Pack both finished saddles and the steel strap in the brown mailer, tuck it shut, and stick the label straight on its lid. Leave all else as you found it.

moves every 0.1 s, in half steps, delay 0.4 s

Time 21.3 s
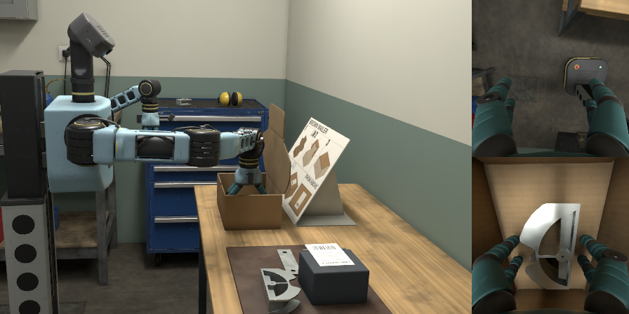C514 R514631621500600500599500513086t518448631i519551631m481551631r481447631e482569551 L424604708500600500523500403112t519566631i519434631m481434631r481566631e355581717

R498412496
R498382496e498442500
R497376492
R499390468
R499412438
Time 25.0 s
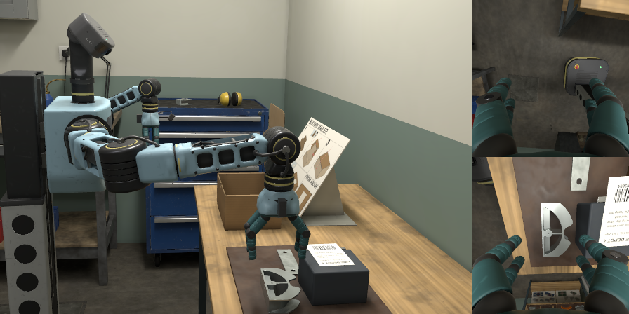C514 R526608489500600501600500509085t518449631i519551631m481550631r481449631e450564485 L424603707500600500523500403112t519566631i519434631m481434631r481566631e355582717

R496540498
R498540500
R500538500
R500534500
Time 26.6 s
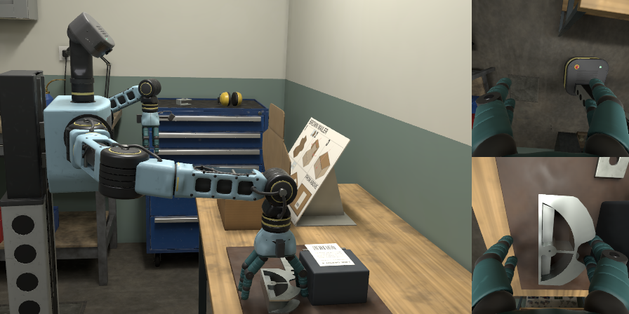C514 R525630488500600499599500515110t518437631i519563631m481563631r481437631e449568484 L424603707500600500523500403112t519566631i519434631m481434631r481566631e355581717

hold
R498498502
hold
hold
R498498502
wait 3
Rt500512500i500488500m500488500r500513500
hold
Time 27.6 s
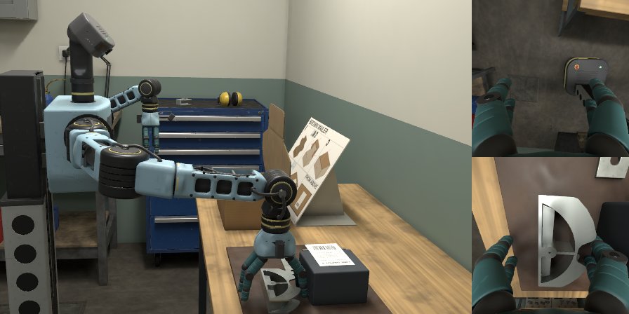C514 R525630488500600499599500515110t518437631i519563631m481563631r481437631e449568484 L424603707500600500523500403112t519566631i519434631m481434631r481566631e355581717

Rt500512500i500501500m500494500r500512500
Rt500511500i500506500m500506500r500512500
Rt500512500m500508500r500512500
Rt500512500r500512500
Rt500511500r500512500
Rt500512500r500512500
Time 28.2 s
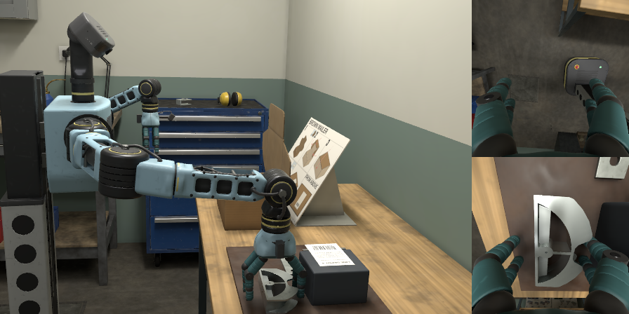C514 R525630488500600499599500515092t518451631i519559631m481556631r481451631e449568484 L424603707500600500523500403112t519566631i519434631m481434631r481566631e355581717

Rt500512500r500512500
Rt500512500r500512500
Rt500502500i500495501m500495501r500503500
Rt500504498i500487502m500486502r500508498
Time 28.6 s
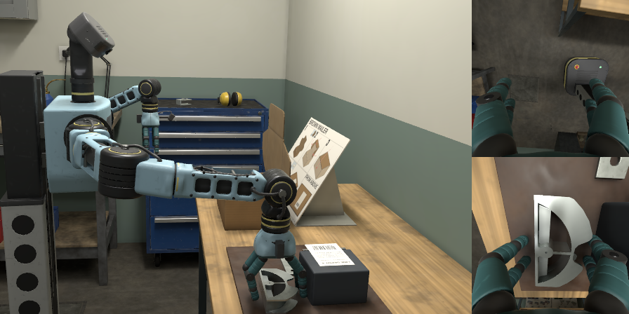C514 R525630488500600499599500515083t518463631i519562631m481562631r481463631e449568484 L424603707500600500523500403112t519566631i519434631m481434631r481566631e355581717

Rt500507497i500479503m500478503r500513496
Rt500510496i500477502m500476502r500518494
Ri500483502
Ri500489501
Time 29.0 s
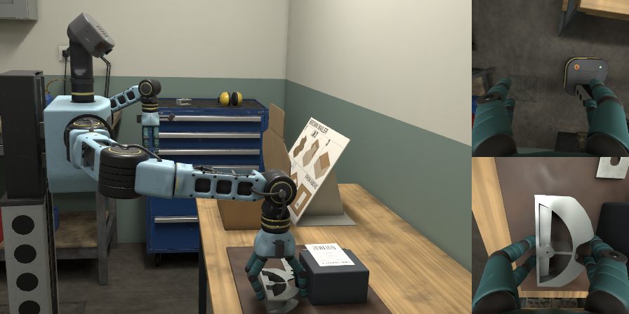C514 R525630488500600499599500515071t518474631i519561632m481560631r481472631e449568484 L424603707500600500523500403112t519566631i519434631m481434631r481566631e355581717

Rt500509498i500493501r500518495
hold
hold
hold
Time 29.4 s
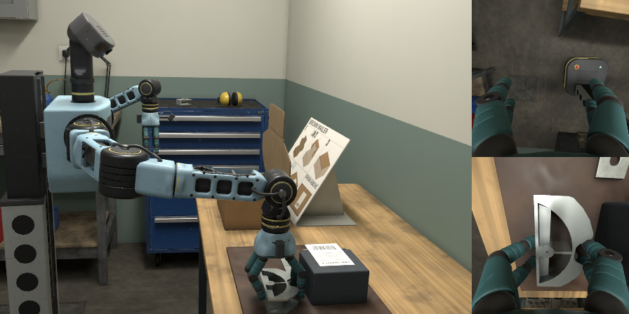C514 R525630488500600499599500515057t518475630i519548634m481555632r481473631e449568484 L424603707500600500523500403112t519566631i519434631m481434631r481566631e355581717

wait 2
R498484500
R496464502
R489428509
R482400523
R480400552
R481418585
R483446611502500502500
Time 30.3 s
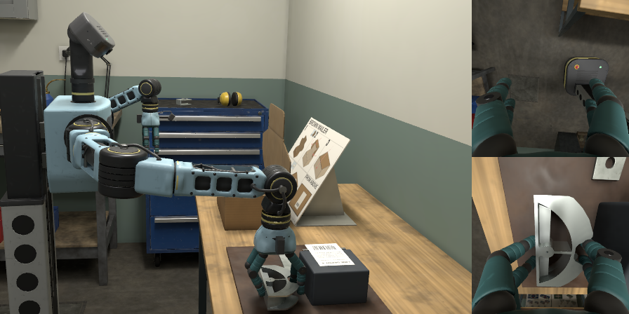C514 R524623489500600499599500515057t518475630i519548634m481555632r481473631e448567483 L424603707500600500523500403112t519566631i519434631m481434631r481566631e355581717

R487462625
R487474631
R487476633e536484525
R485478633
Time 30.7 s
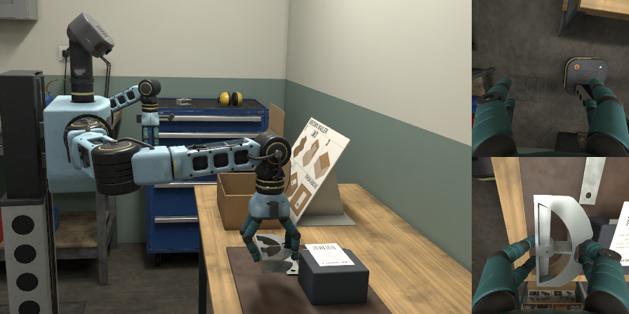C514 R522610500501600499599500515057t518475630i519548634m481555632r481473631e448565483 L424603707500600500524500403112t519566631i519434631m481434631r481566631e355581717

R485476633
R487478633
R487478633
R487478633502498500500
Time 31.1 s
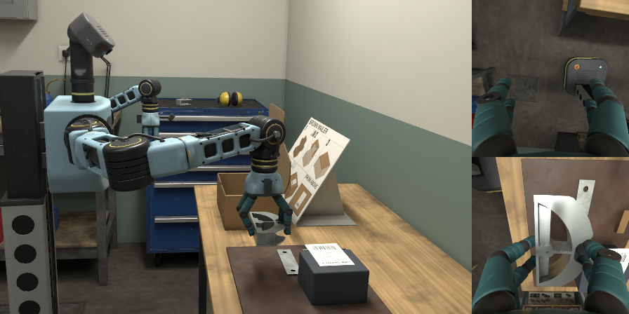C514 R519606526500600499599500515057t518475630i519548634m481555632r481473631e453563487 L424603707500600500523500403112t519566631i519434631m481434631r481566631e355581717

R487476633
R487478633
R487480633e554480575
R489486634504500500500e553480585
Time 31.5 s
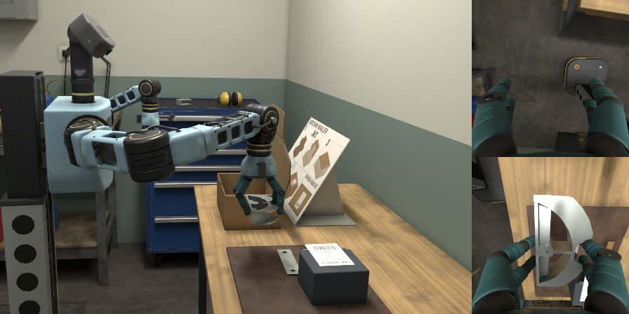C514 R517602549500600499599500515057t518475630i519548634m481555632r481473631e463560495 L424603708500600500523500403112t519566631i519434631m481434631r481566631e355582717

R491492634e549482590
R493496632e544488596
R493498632e539490604
R491498632e533494607
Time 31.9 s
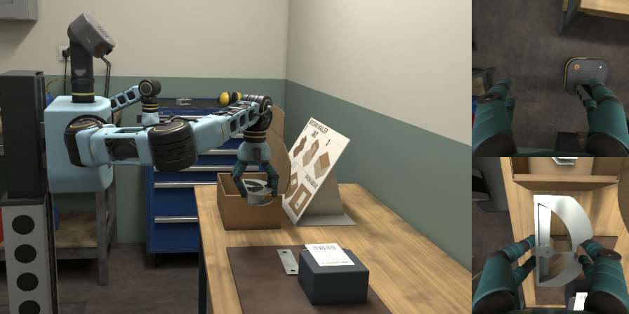C514 R515599573499600499599501516057t518475630i519548634m481555632r481473631e473557508 L424604708500600500523500403112t519566631i519434631m481434631r481566631e355581717

R491498634e526492617
R491502632t500508498i500494500e518492620
R491512626
R492540598
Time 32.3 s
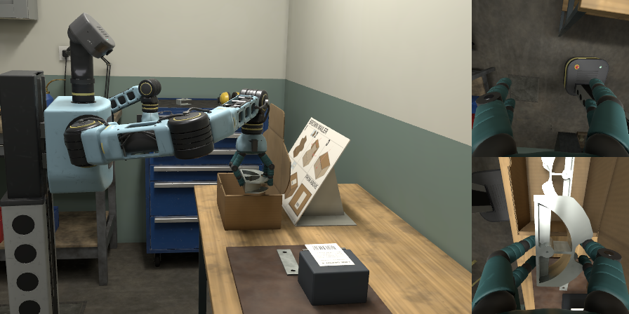C514 R514599593499600500599501516057t518475630i519548634m481555632r481473631e480555526 L424604708500600500523500403112t519566631i519434631m481434631r481566631e355582717

R494570566
R497594530
R499600510
R498588500
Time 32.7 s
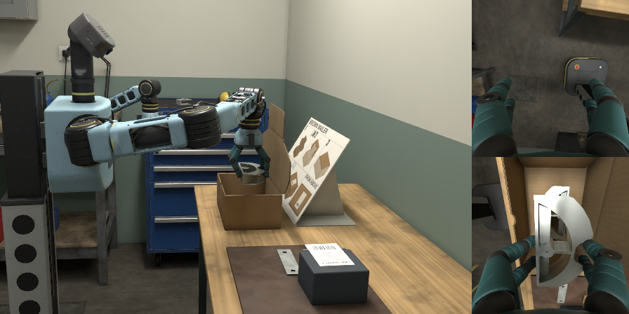C514 R512603617499600500599501516057t519475630i519548633m481554632r481473631e482555546 L423604708500600500524500403112t519566631i519434631m481434631r481566631e355581717

R498566498
R498538498
hold
hold
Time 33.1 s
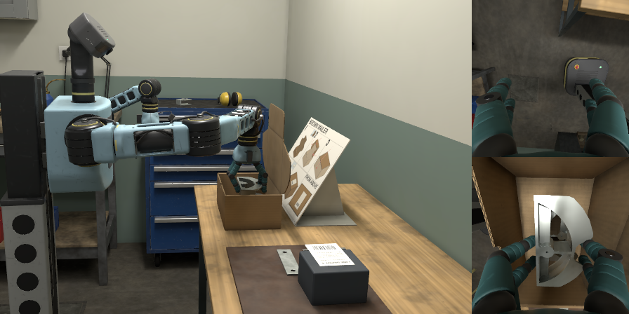C514 R512619620499600500599501516057t519475630i519548633m481554632r481473631e482563549 L424604708500600500523500403112t519566631i519434631m481434631r481566631e355581717

hold
hold
hold
hold
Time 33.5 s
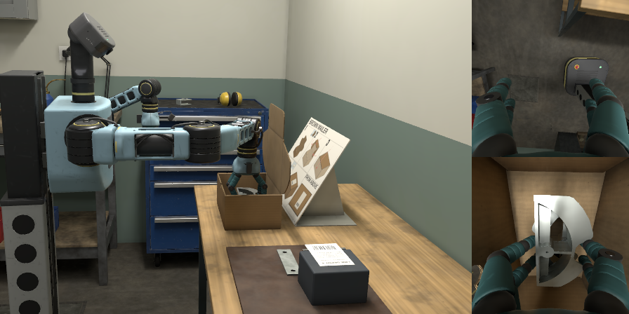C514 R512623620500600500599500516057t519475630i519548633m481554632r481473631e482566549 L424604708500600500524500403112t519566631i519434631m481434631r481566631e355581717

R498498496
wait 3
Rt500506499i500495501m500485502r500513497
Rt500502500i500498500m500495501r500505499
Rt500499500i500501500m500501500r500499500
Rt500497500i500503500m500503500r500497500
Rt500495500i500505501m500505501r500495500
Rt500471500i500515499m500510500r500472499
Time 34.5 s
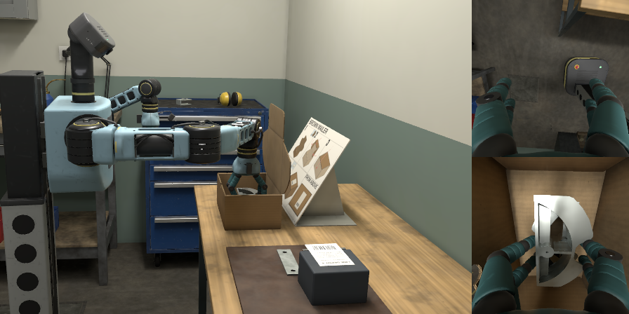C514 R512623620500600500599500516057t519475630i519548633m481554632r481473631e482566549 L424604708500600500523500403112t519566631i519434631m481434631r481566631e355581717

Ri500518497m500509499
Rt500478500i500513498m500506499r500479500
Rt500493499i500506498m500502499
hold
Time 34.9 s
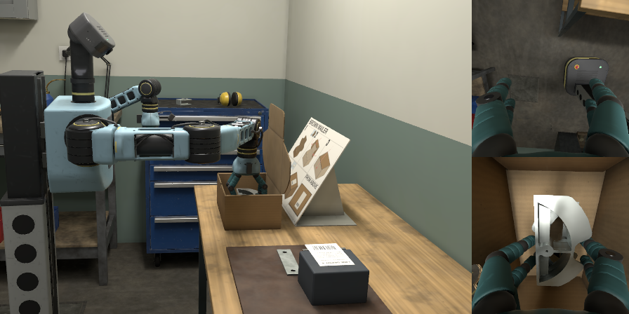C514 R512623620500600501599500516065t519471631i519552633m481559632r481469631e482566549 L424604708500600500523500403112t519566631i519434631m481434631r481566631e355581717

Ri500497500m500499500
Ri500495500m500496500
Ri500492500m500493500
Ri500491500m500491500
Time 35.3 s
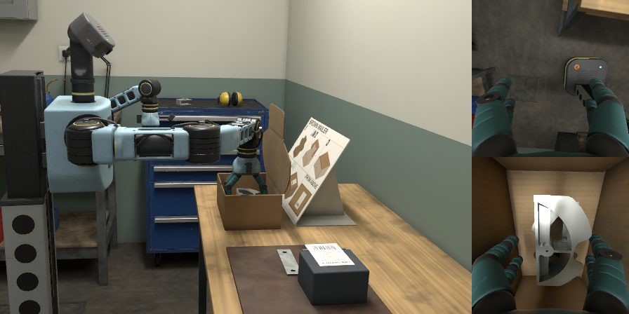C514 R512623620500600501599500516105t518445631i519566631m481566631r481445631e482566549 L424604708500600500523500403112t519566631i519434631m481434631r481566631e355581717

Rm500492500
hold
hold
hold
R500498498
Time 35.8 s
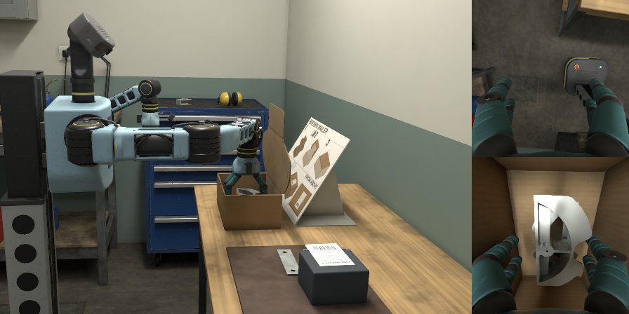C514 R512623620500600500599500516096t518445631i519558632m481559631r481445631e482566549 L424604708500600500523500403112t519566631i519434631m481434631r481566631e355581717

R502498498m500499500
hold
R504498498
R506500499
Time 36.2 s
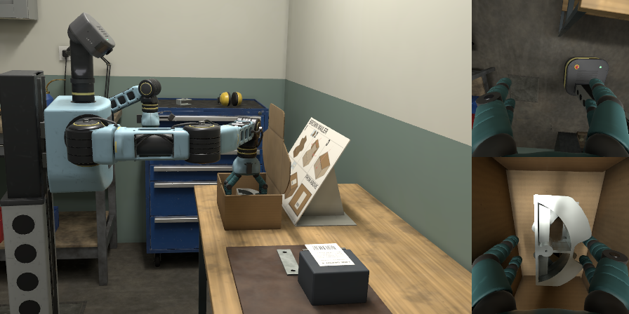C514 R512623620500600500599500516093t518445631i519555631m481555631r481445631e482566549 L424604708500600500523500403112t519566631i519434631m481434631r481566631e355581717

R508500499
R506498499
R506494499
R504486498e499488506
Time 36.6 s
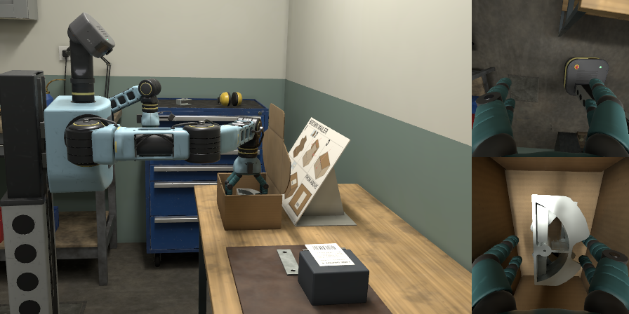C514 R514623620499600500599500516093t518445631i519555631m481555631r481445631e482566549 L424604708500600500524500403112t519566631i519434631m481434631r481566631e355581717

R502468498e499480506
R498444496e500470504
R495416492e498462498
R492396481e497452490
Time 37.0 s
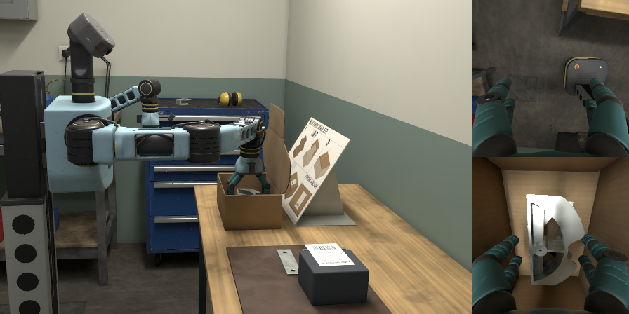C514 R515622620499600500599501516093t518445631i519555631m481555631r481445631e482565550 L424604708500600500523500403112t519566631i519434631m481434631r481566631e355581717

R492412447498502500500
R496442409
R500472380498502500500
R503490368500502500500
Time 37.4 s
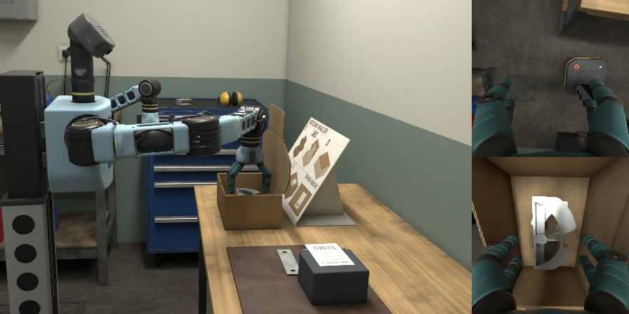C514 R514609619500600501599500516093t518445631i519555631m481555631r481445631e482559549 L424604708500600500523500403112t519566631i519434631m481434631r481566631e355581717

R505498366
R507500366498502502500e473504397
R509500366498502502500e466504403
R511502364e462506408
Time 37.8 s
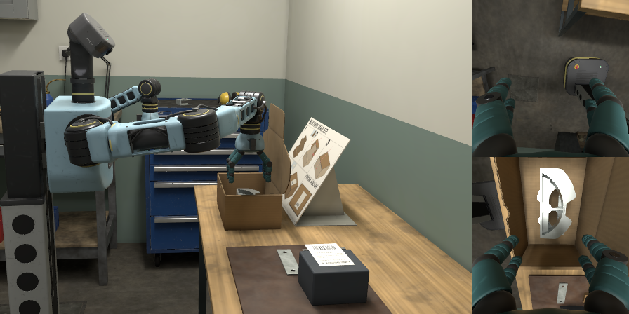C514 R515602598501600501599499515094t518445631i519555631m481555631r481445631e481556532 L424604708500600500523500403112t519566631i519434631m481434631r481566631e355582717

R521504367498502502500e461508420
R531508368498504502500
R545512375
R554514378
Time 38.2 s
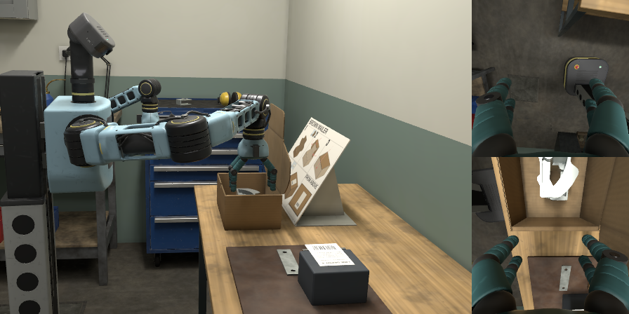C514 R517602578501600500599499514094t518445631i519555631m481555631r481445631e476557514 L423604708500600500524500403112t519566631i519434631m481434631r481566631e355582717

R560516383498502500500
R560518383
R560518383498504500500e493506489
R558516388e498500498
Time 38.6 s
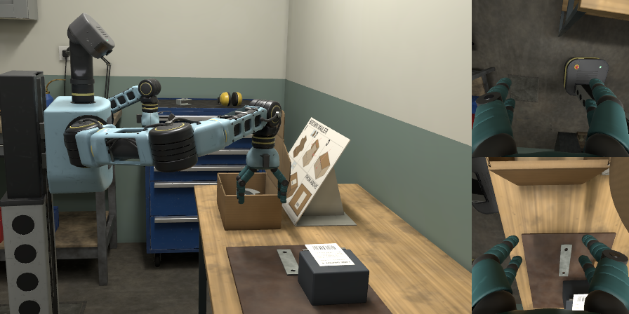C514 R524603556500600500599500512094t518445631i519555631m481555631r481445631e470560504 L424603708500600500524500403112t519566631i519434631m481434631r481566631e355582717

R541512421
R519506459
hold
hold
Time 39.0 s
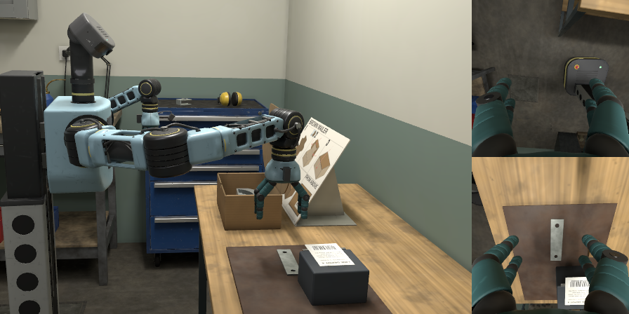C514 R536607534499600500599501511094t518445631i519555631m481555631r481445631e468561501 L424604707500600500523500403112t519566631i519434631m481434631r481566631e355581717

hold
hold
hold
hold
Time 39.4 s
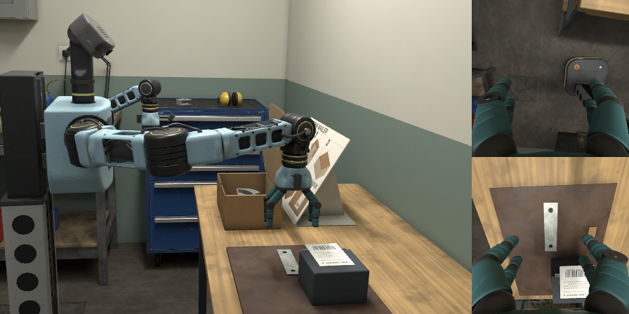C514 R538607532500600500599500510094t518445631i519555631m481555631r481445631e468561501 L424603708500600500523500403112t519566631i519434631m481434631r481566631e355582717

R498500500
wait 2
R500542502502500498500t500513501i500489500m500489500r500511500
R500584502
R500608502t500513501i500489500m500489500r500511500
R500604500t500511500i500490500m500489500r500511500
R498586500t500505500i500489500m500489500r500511500
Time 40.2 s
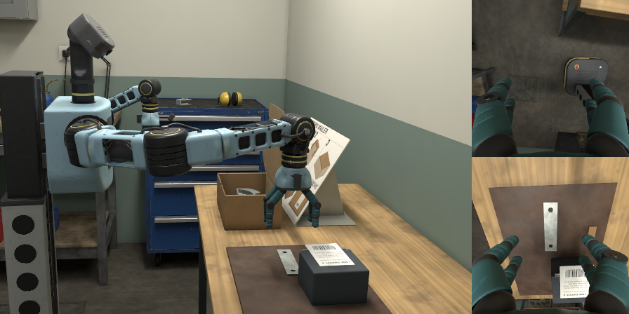C514 R538608532500600499599500510093t518445631i519555631m481555631r481445631e468561501 L424603708500600500523500403112t519566631i519434631m481434631r481566631e355582717

R498564500t500504500i500490500m500496500r500510500
R498538500t500503500i500496500m500496500r500504500
Rt500501499
Rt500505499i500494499m500491499r500506499
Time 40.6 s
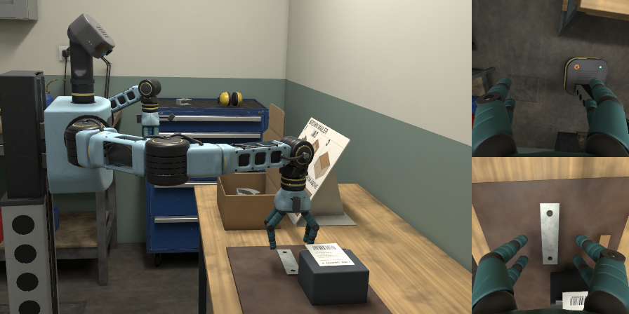C514 R538625532500600500599500510064t518462632i519542632m481542631r481458631e468568501 L424603708500600500523500403112t519566631i519434631m481434631r481566631e355582717

Rt500510498i500486497m500484497r500514497
Rt500515497i500478495m500477495r500522495
Rt500504500i500496500m500496500r500504500
Rt500510502i500491502m500491502r500509502
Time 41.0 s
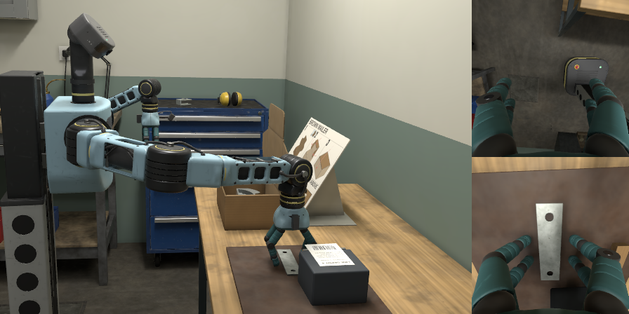C514 R538632532500600500599500510054t519465631i519536632m481536631r481465631e468569501 L423603708500600500523500403112t519566631i519434631m481434631r481566631e355582717

Rt500498502i500502502m500502502r500499502
Rt500503499i500494499m500495499r500506499
Rt500501498m500495498r500506498
hold
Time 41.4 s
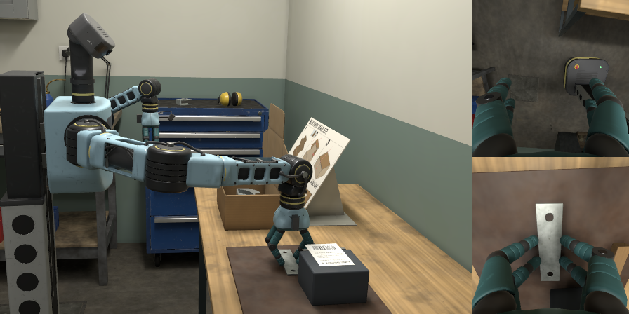C514 R538632532501600500599499510031t519475630i519523630m481522630r481476630e468569501 L424604708500600500523500403112t519566631i519434631m481434631r481566631e355582717

Rm500496499
Rt500503500i500495499m500495499r500508498
Ri500495499m500495499
Rt500504500i500495499m500495499
Rt500504499i500495499m500494499r500506499
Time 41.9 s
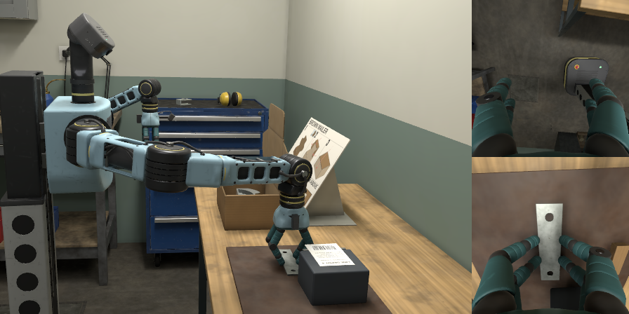C514 R538632532501600500599499510026t519477630i519519630m481519630r481478630e468569501 L423604708500600500523500403112t519566631i519434631m481434631r481566631e355582717

R498500498t500505499i500493498m500493498r500507498
R498496498i500492498m500492498r500509498
R498492498t500504499i500491497m500491497r500510497
R498486498t500505499i500490497m500489497r500512497
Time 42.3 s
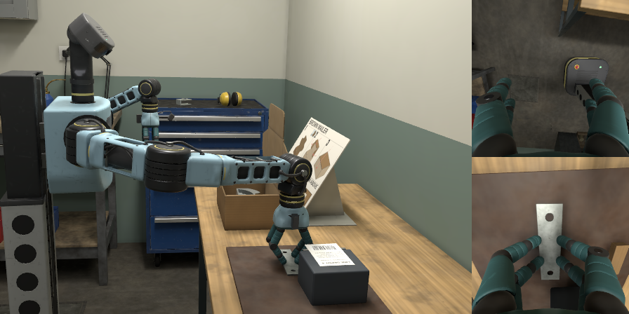C514 R538631532501600500599499510020t519480630i519517629m481517629r481482629e468569501 L423604708500600500523500403112t519566631i519434631m481434631r481566631e355582717

R498478500t500506498i500489496m500488496r500513495
R498472502t500507498i500487495m500487495r500514495
R498478502i500486494m500486494r500516494
R498486500t500508497
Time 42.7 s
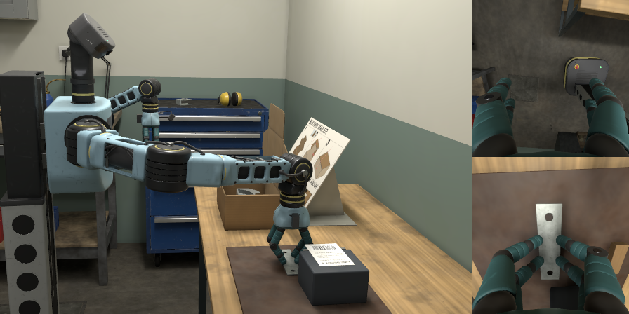C514 R538631532500600500599500510018t519482630i519516629m481516630r481482630e468569501 L424603708500600500523500403112t519566631i519434631m481434631r481566631e355582717

Rm500485494
hold
hold
R496456506e502480504
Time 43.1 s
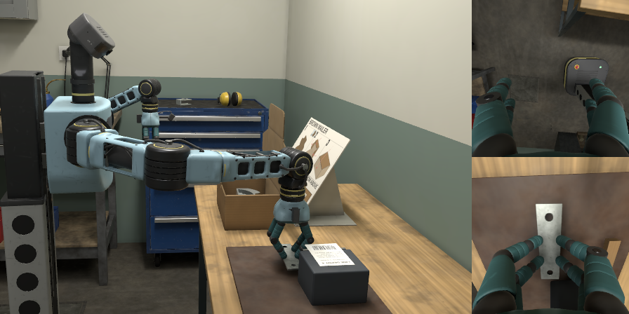C514 R538627532501600500599499510018t519482630i519516630m481516630r481482630e468568501 L424603708500600500523500403112t519566631i519434631m481434631r481566631e355582717

R489418515e500470500
R474406542e502466502
R458422569e500474502
R448438590500500502500e507480511
R443446600e509480515
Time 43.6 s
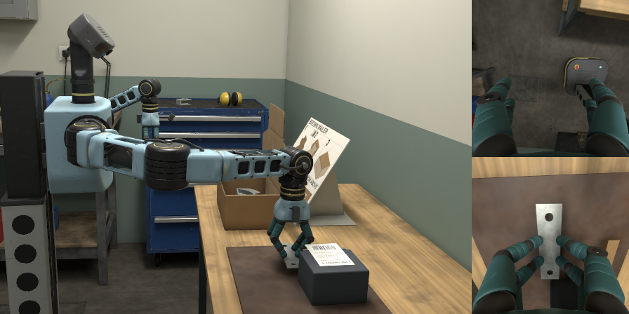C514 R538623533501600500599499510018t519482630i519516630m481516630r481482630e468565500 L424603707500600500524500403112t519566631i519434631m481434631r481566631e355582717

R441450601
R441452601
R443454604500498502500
R447460608
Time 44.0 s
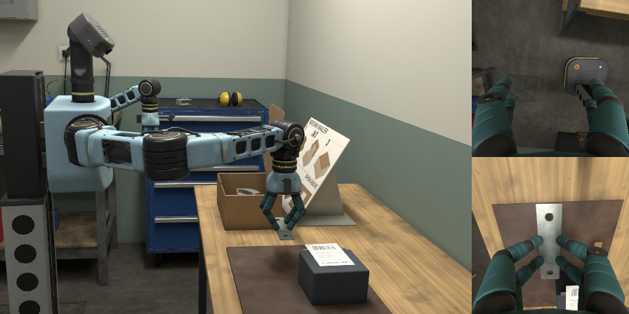C514 R531610544501600500599499510018t519482630i519516630m481516630r481482630e468561501 L424604707500600500523500403112t519566631i519434631m481434631r481566631e355581717

R460470613
R472480620e538480575
R482490623
R488496623
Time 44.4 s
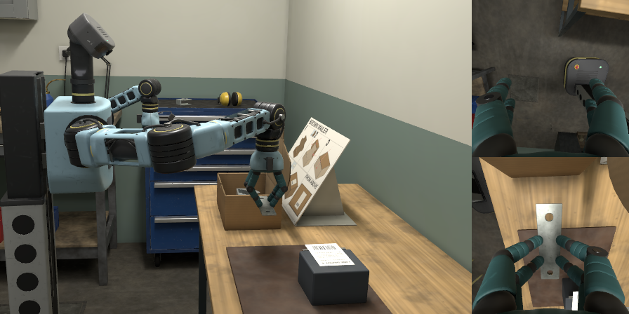C514 R522602562500600500599500511018t519482630i519516630m481516630r481482630e472558507 L424603708500600500524500403112t519566631i519434631m481434631r481566631e355582717

R490498624502498500500
R490500624
R490500624
R490502622e511492613
